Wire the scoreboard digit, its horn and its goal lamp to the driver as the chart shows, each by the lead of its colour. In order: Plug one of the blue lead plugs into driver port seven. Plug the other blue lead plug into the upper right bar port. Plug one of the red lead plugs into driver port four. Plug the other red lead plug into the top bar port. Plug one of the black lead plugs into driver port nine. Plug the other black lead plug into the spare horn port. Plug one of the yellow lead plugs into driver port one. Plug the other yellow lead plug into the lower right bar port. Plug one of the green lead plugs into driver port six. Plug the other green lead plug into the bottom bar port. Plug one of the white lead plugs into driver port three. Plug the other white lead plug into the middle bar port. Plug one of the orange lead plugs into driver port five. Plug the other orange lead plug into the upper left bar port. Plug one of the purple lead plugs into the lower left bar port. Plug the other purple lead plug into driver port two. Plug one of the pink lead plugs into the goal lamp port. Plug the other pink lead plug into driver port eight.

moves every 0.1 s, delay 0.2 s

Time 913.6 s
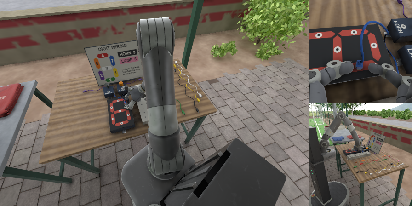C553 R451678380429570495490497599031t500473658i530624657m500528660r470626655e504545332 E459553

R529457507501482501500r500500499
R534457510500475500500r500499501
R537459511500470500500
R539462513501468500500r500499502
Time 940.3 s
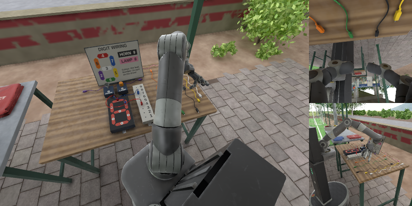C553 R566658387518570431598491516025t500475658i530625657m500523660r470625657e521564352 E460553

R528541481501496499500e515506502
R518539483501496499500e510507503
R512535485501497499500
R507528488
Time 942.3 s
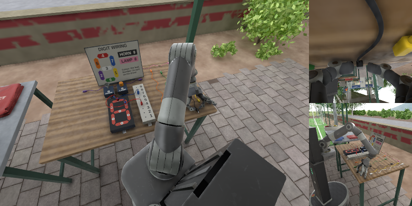C553 R583692372524570433597489523025t500475658i530625656m500523660r470625657e532574357 E459553

R500502500500500500500t500503500m500495500
Rt500504500m500495500
R501501500m500495500
Rt500503501m500495500
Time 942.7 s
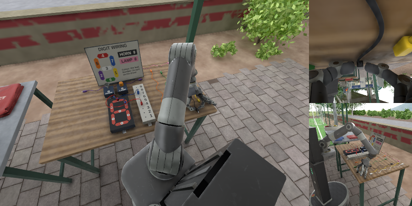C553 R583692372524571433597489523017t500477657i530625656m500518660r470625657e531574357 E459553

Rt500504501m500495500
Rt500500501m500499500
Rt500507496i500496503m500486492r500497503
Rt500516490i500493506m500473481r500493506
Rt500523484i500493506m500465471r500493506
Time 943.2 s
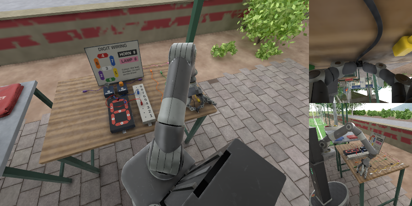C553 R583692372524571433597489523011t500480658i530625656m500514661r470625657e531574357 E459553

Rt500522485i500493506m500467473r500492506
Rt500524485i500493506m500465473r500492506
Ri500492506r500492506
R499501499t500523485m500465472r500492505
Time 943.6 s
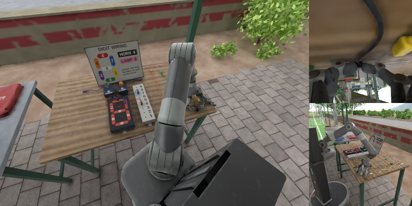C553 R584692372525571434597488523007t500481657i530623658m500512659r470617664e531574357 E459553

Ri500492506r500492505
Ri500505495r500508494
Ri500509491r500518486
Ri500510491r500518486
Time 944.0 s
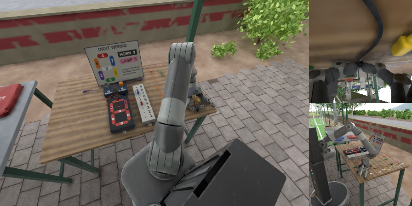C553 R584692372525571434597488523007t500482657i530621660m500512660r470607670e531574357 E459553

Ri500505495
Ri500500501
Ri500495505
hold
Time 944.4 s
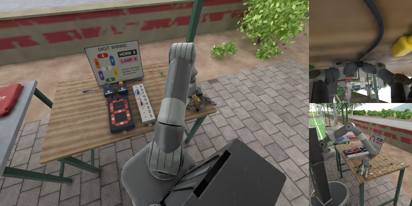C553 R584692372524570433597489523007t500482657i530630651m500512660r470626656e531574357 E459553

hold
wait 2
R497490506
R494477514501498500500
R489465521506491502500
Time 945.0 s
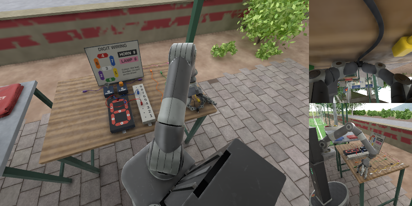C553 R583691372524570433597489523007t500482657i530627655m500512660r470626655e531574357 E460553

R483460525510485504500
R476458528513480506500e487455466
R470461529514476508500
R466467528514475510500
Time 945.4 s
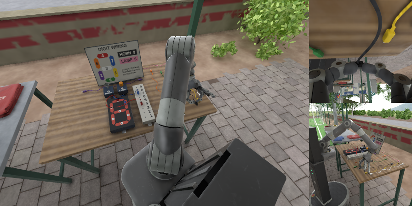C553 R578676383531578446592490538007t500482657i530627655m500512660r470626655e525558346 E459553

R463474526514475511500
R462481523513476513500
R462486521511476514500
R462491520510475515500
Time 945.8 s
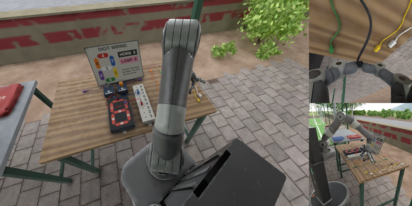C553 R562663396533592478572491569007t500482657i530627655m500512660r470626655e521543329 E459553

R461494519509475516500
R461497517508476517500
R461499517506476518500
R461500518504475519500e522505502
